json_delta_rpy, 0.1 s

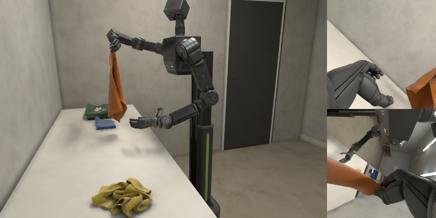R 483 -107 1391, 57 58 -58, -71 71 0, 0, tips 18 39 102, 17 53 106, 5 49 105, -11 44 102, -23 46 92. L 384 106 980, 48 -88 -4, -88 -48 0, 52, tips 12 -7 105, 18 -72 106, 3 -72 105, -10 -73 102, -23 -75 92. Base. Camera 588 1440 1372, -27 -93 -24, -96 28 -2

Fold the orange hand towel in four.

{"right": {"position": {"x": 1.4, "y": 3.9, "z": 0.0}}, "left": {"position": {"x": 2.9, "y": 0.7, "z": 1.3}, "rotation": {"roll": 0.0, "pitch": 0.0, "yaw": 0.7}, "grip": 0.66}}
